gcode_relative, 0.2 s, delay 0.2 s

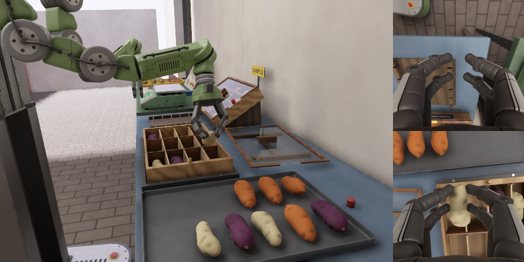R 583 -173 136, 5 -41 -91, -100 -6 -2, 16, tips 19 -14 145, 18 18 146, -18 21 146, -18 -22 147. L 276 540 142, 0 0 -100, -12 99 0, 19, tips 19 17 146, 18 -17 146, -18 -17 146, -18 16 147. Base. Camera 489 -951 398, 6 95 -31, 100 -8 -4

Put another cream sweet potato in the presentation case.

T1 G91 G1 X2.0 Y4.7 Z-1.7 A-0.3 B0.0 C-0.1 S1.2
